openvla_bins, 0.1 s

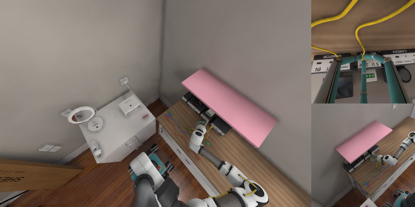R 463 179 987, 56 -24 79, -34 -94 -5, 8, tips 0 -10 201, 10 3 200, -8 8 200. Base. Camera 1760, 0 -47 -88

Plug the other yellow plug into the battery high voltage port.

128 128 127 129 129 129 0 128 130 127 128 128 128 128 128 128 128 128 128
